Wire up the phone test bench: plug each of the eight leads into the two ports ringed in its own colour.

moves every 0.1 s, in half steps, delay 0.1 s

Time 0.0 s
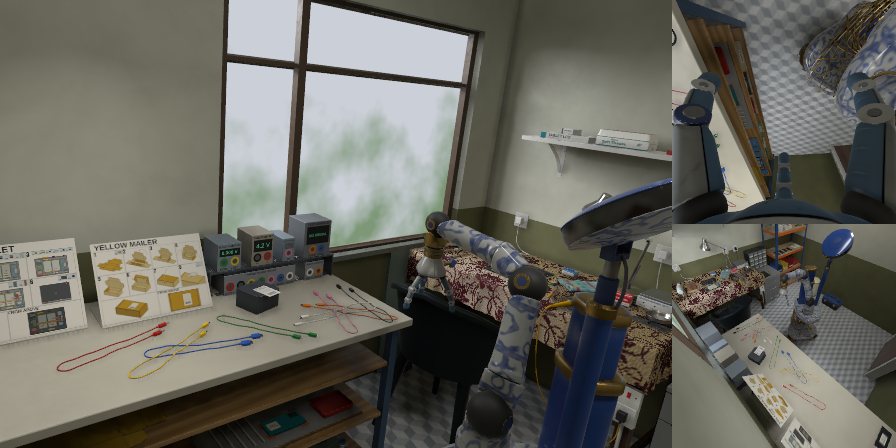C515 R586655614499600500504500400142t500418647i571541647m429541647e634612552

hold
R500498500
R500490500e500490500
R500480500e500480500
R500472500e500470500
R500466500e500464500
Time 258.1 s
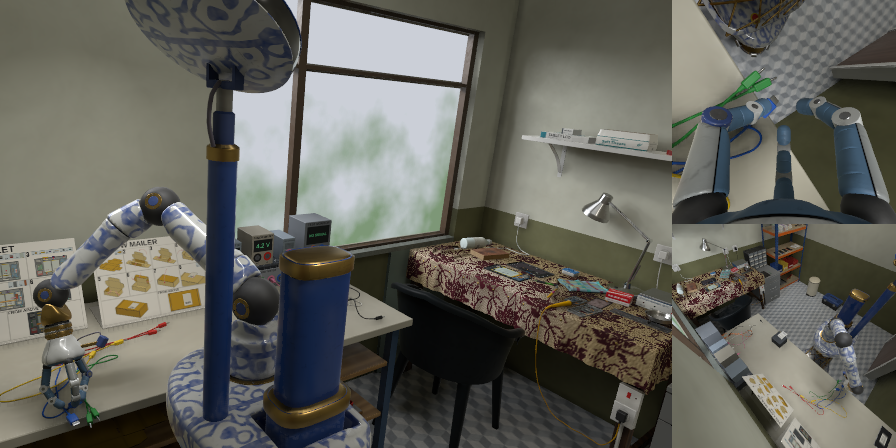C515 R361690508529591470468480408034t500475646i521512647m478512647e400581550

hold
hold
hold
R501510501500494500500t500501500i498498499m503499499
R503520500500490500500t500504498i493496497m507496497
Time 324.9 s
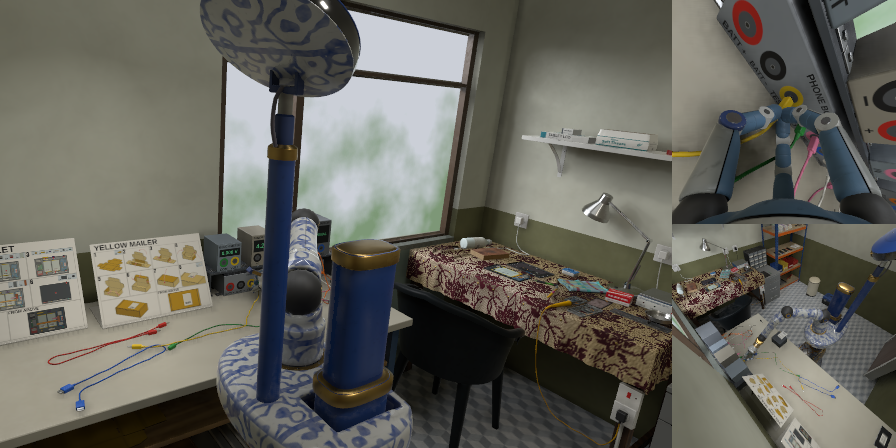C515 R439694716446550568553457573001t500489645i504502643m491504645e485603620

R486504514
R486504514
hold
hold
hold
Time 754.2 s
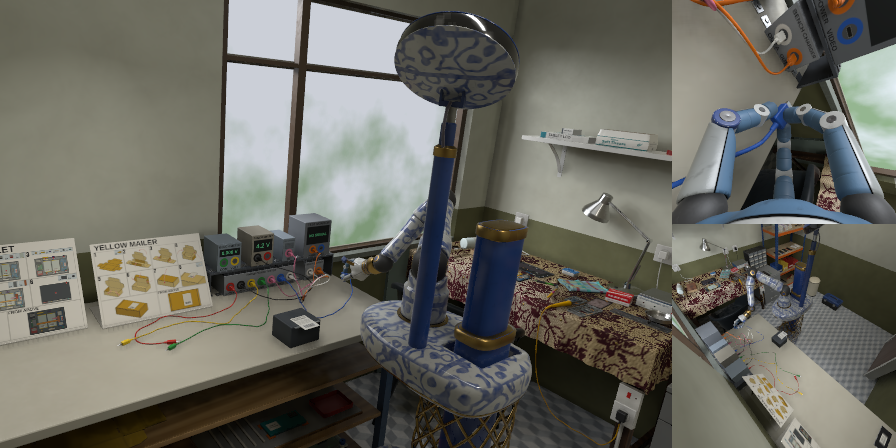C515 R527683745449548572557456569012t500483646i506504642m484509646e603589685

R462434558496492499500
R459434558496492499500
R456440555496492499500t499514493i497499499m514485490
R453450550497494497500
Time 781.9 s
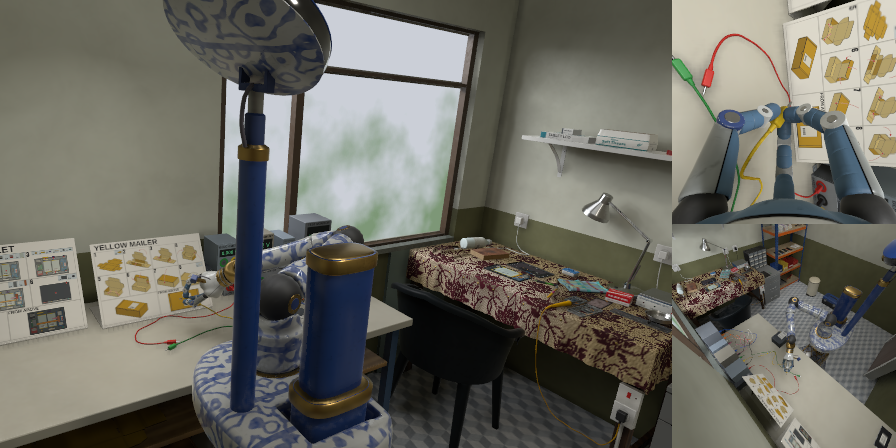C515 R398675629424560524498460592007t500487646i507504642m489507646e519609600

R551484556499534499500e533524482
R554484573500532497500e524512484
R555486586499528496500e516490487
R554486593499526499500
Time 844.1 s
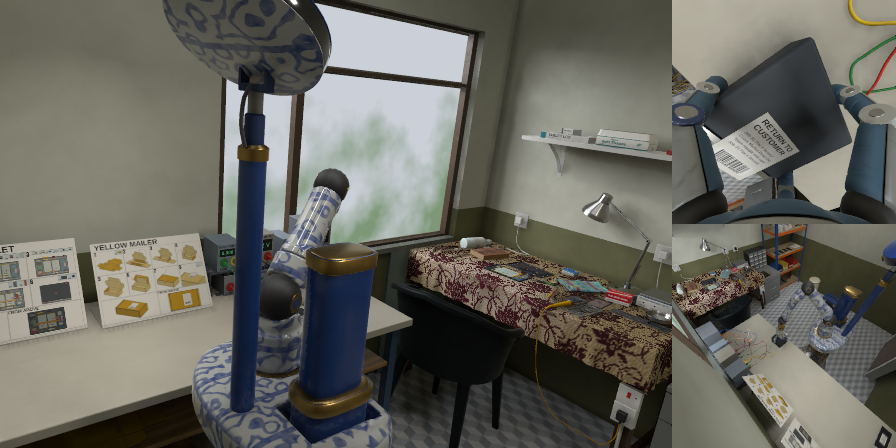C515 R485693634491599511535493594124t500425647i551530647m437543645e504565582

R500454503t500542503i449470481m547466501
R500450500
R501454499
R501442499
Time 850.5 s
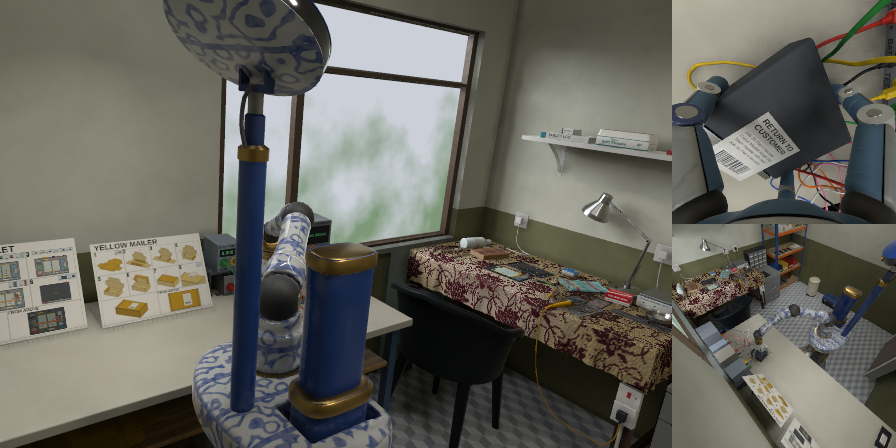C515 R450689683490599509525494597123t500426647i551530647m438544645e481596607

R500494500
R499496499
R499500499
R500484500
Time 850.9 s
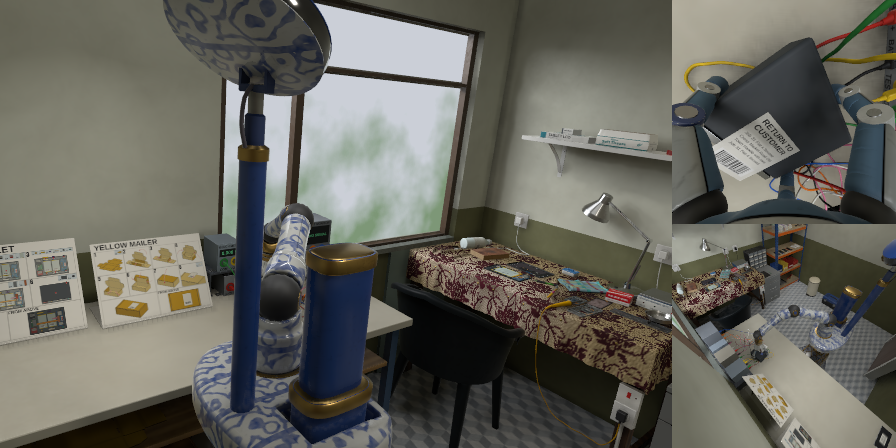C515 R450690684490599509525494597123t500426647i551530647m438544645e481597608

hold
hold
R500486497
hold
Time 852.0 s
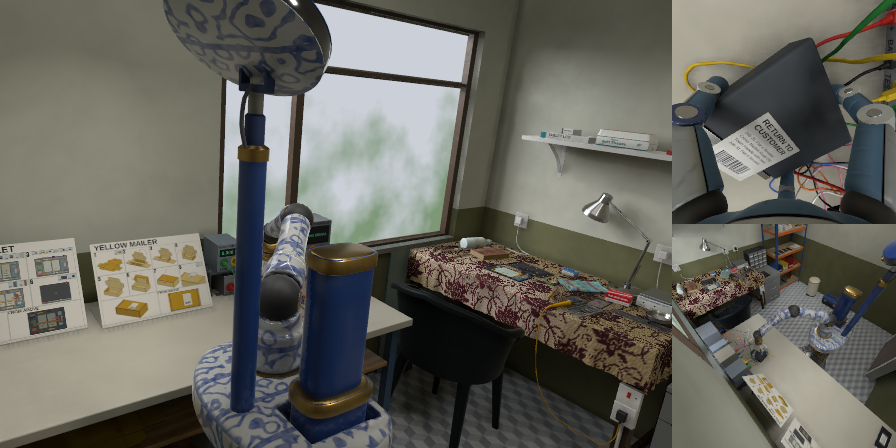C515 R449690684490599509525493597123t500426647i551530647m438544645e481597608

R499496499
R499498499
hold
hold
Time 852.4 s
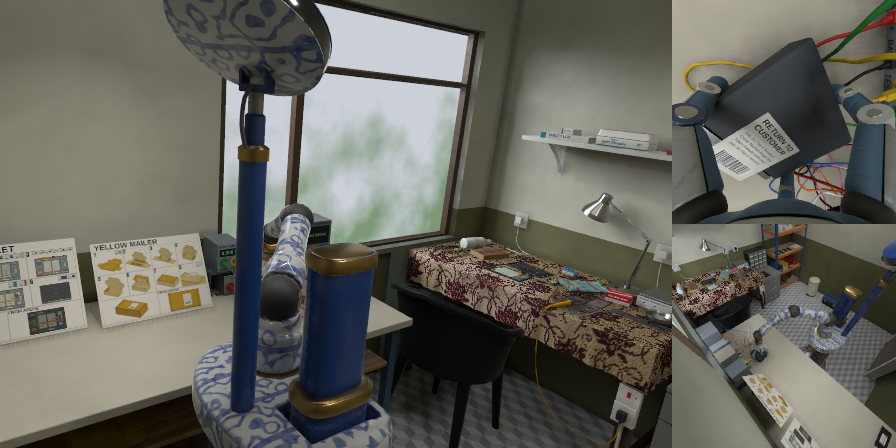C515 R449691684489599509525494597123t500426647i551530647m438544645e481597608

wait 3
R500498497
R500500497
R500502497
R500514497t500531504i460476490m536476505
Rt500510503i486491500m512491505
R499512499t500499500i500501500m500500501
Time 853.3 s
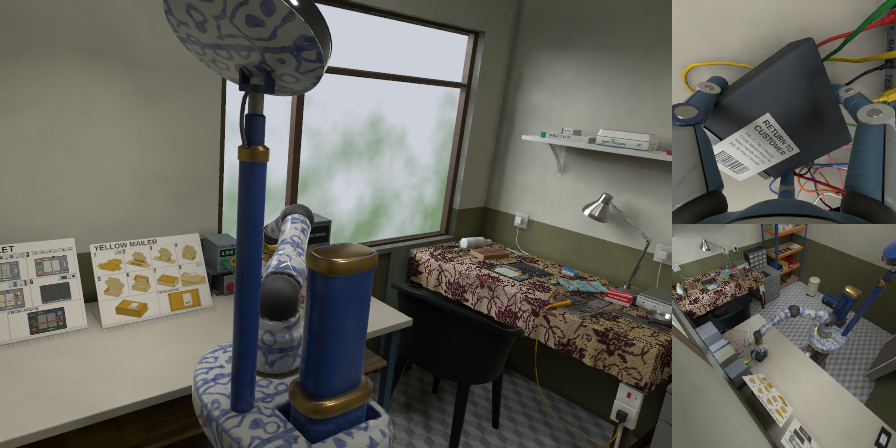C515 R450691684489599510525493597124t500426647i551530647m438545645e481597608

Rt500499500i500501500m500499501
Rt500500501i501501500m501498501
Rt500500501i501501500m501498502
Rt500498501i506503500m499498503
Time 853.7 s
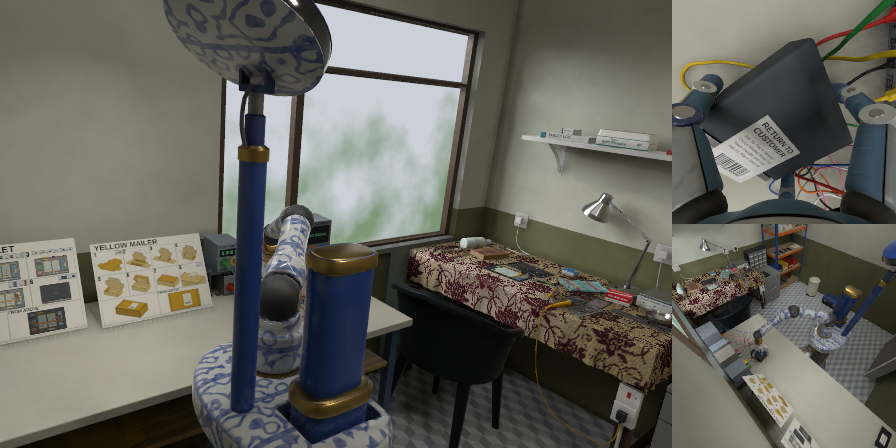C515 R450692684489599509525493597134t500421646i553532647m432548643e481598608

Rt500493498i517509500m495499501
Rt500492497i518509498m495497500
Rt500493497m498495501
Rt500499500m500493502
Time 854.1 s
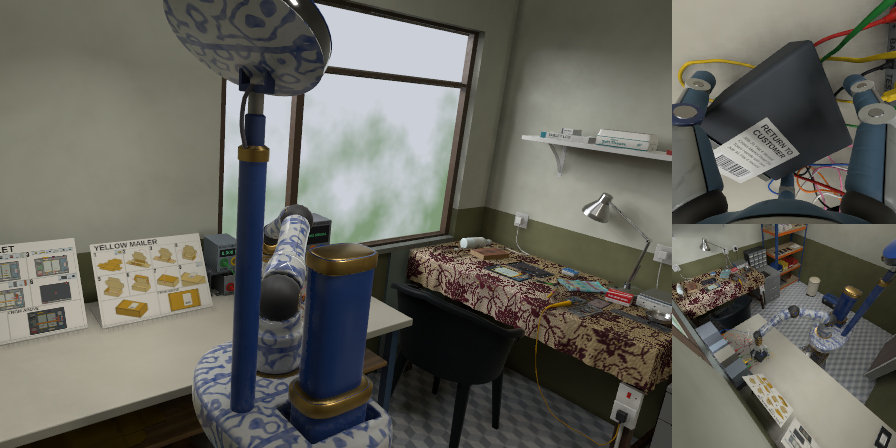C515 R450692684490599510524493597142t500413644i569540647m424552642e480598608

Rt500503502m501491503
Rt500505502i501501500m501490503
Rm501489503
R501504493t500503501m501489503
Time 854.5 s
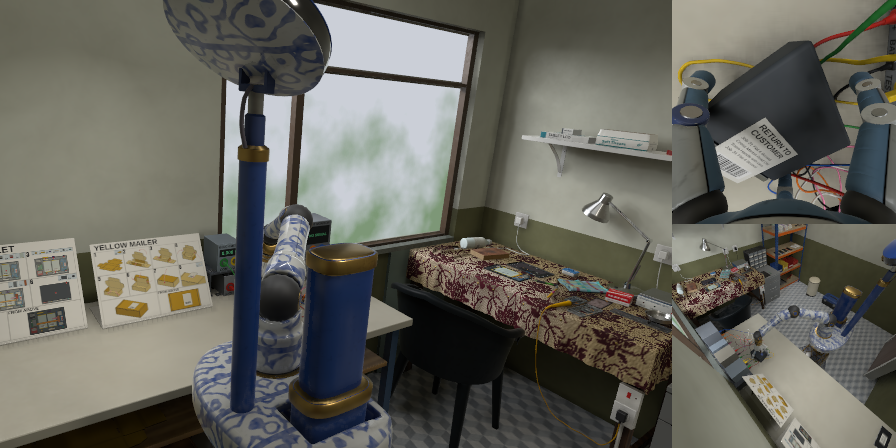C515 R449692684490599510524493597142t500414645i573542645m422547642e480598608

R501494493t500505502i494496502m510491505
R503482492t500513504i484490505m520489508
R504470490t500520506i475485507m529486509
R503464489t500513504i484491504m519490506
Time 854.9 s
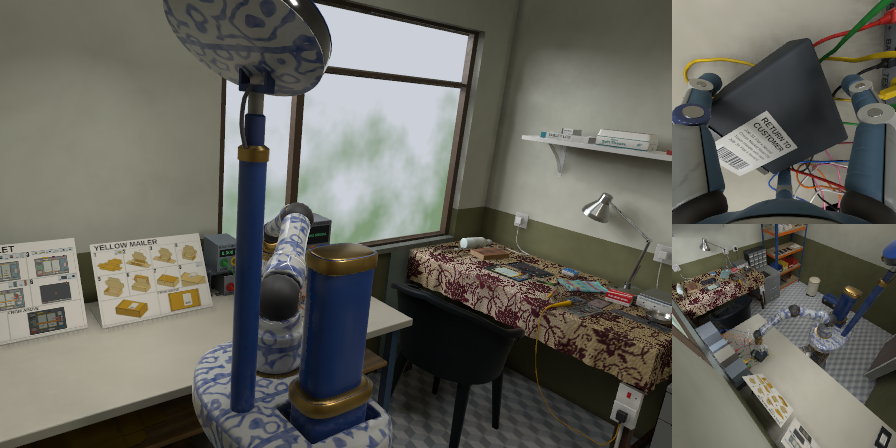C515 R450689684490599510524493597138t500422647i563536649m431542646e481596607

R507464490t500504502i498499501m504495502
R511456489t500499500i508504498m495496499
R517444480t500497498i510505497m492497498
R517442475i506504498m501495501
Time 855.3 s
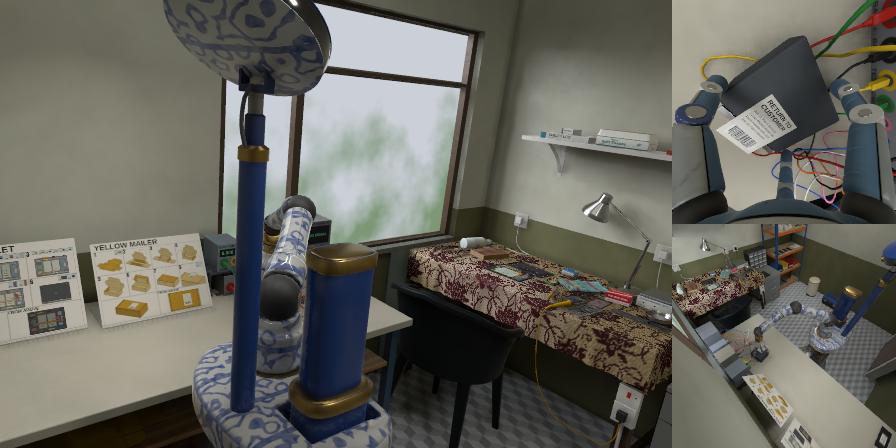C515 R451680682490599510525493597130t500424649i559533651m435539648e482590605

R518444473t500493497i512508495m494504498
R520444472t500494498i510506496
R516444465
R510446456t500501501i501500500m499500500e518450462
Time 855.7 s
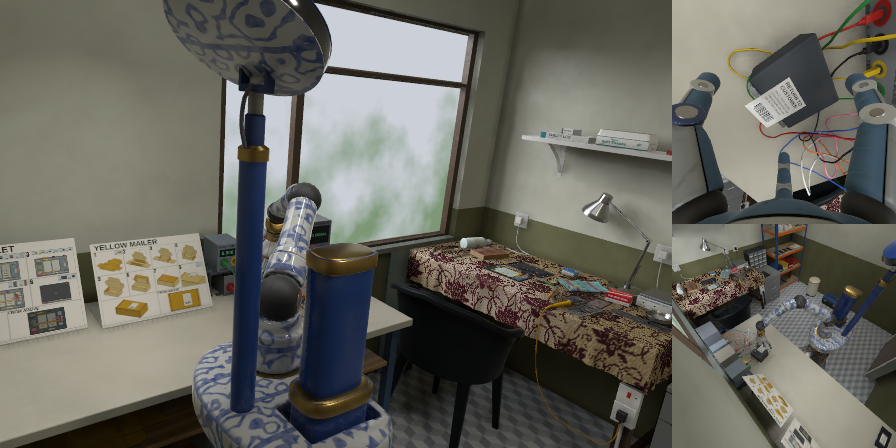C515 R455668676490599510525493597142t500417645i571541646m429541646e485579599

R501452445t500497499i504502498m496502498
R496456434t500495498i504503498
R489460426m496502498
R486464424
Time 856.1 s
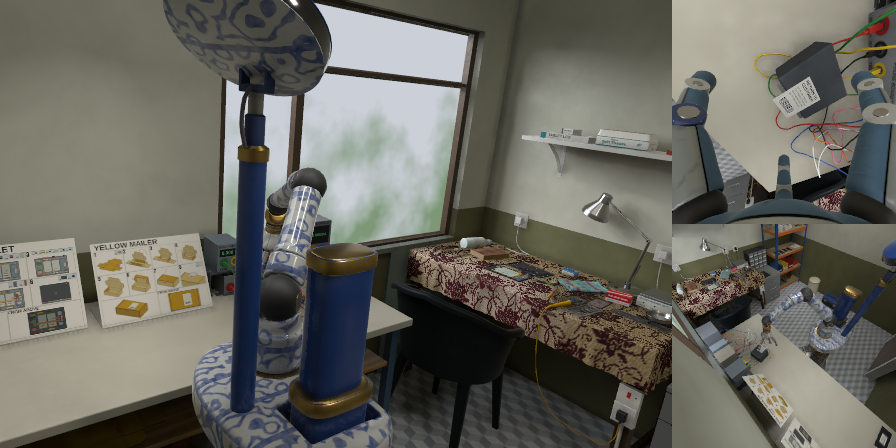C515 R455659665490599510525492597142t500414645i574542645m426543645e488567588

R486466424m499501499
R486464424
R484464422
R483466424
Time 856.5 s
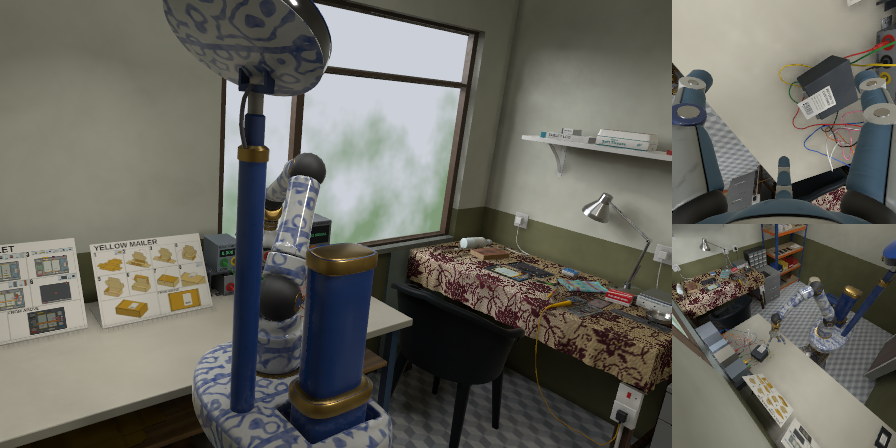C515 R452651648491599510525492597142t500412643i575544644m424544644e487555575

R486468429
R487470436
R490476451
R491486469
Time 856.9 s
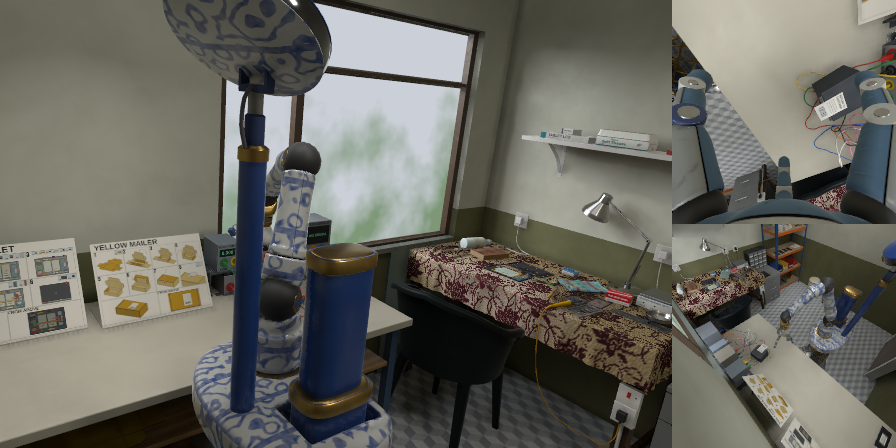C515 R449644632491599510525492597142t500412643i575544644m424544643e484547560

R496494484
hold
R500498500
hold
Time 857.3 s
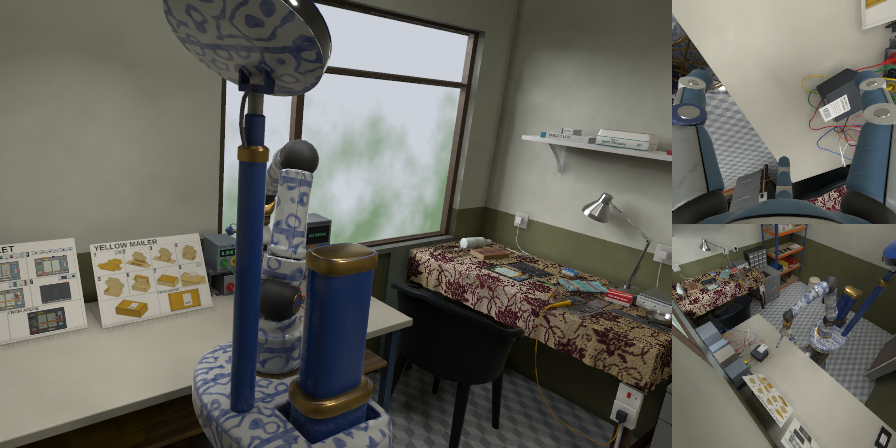C515 R448643628491599510524493597142t500412643i575544644m424544643e482545555

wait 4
R499502501
hold
hold
hold
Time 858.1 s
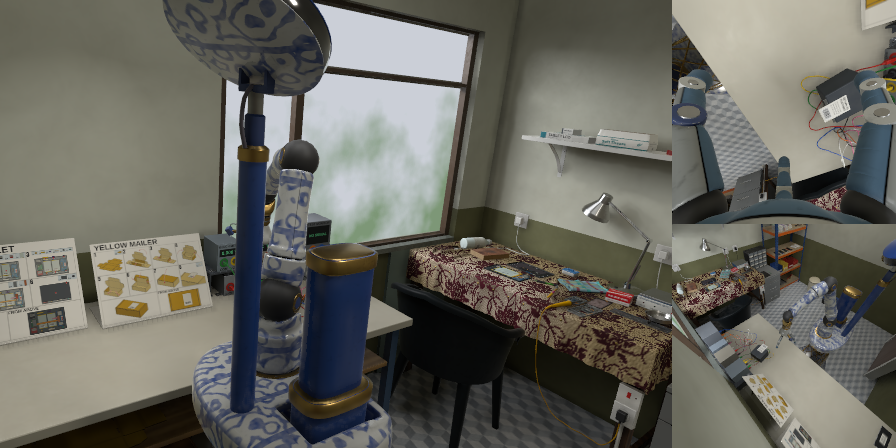C515 R448643629490599509524493597142t500412643i575544644m424544643e482545556

hold
hold
hold
hold
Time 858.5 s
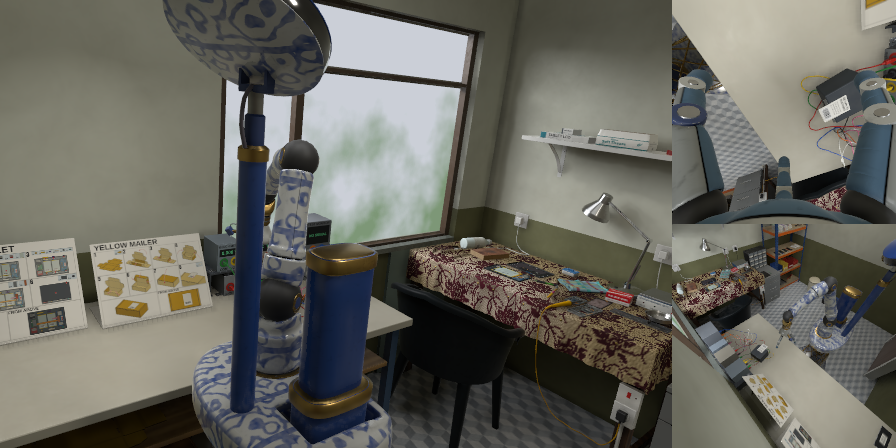C515 R448643629490599509524493597142t500412643i575544644m424544643e482545556

hold
hold
hold
hold
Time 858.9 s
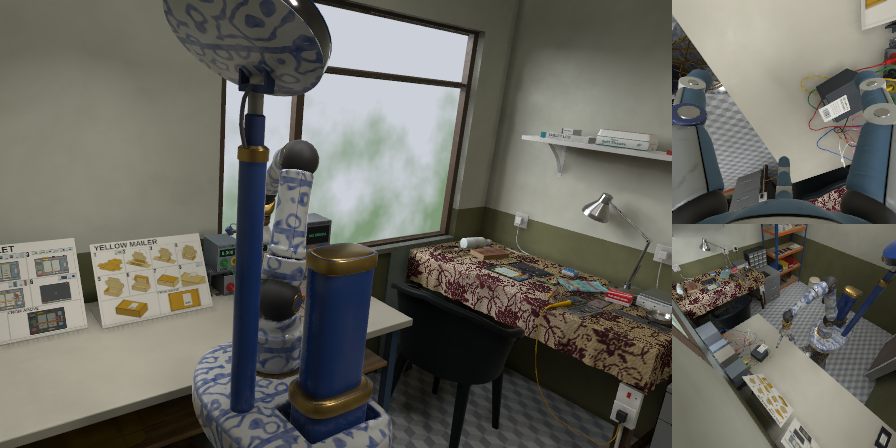C515 R448643629490599509524493597142t500412643i575544644m424544643e482545556

done
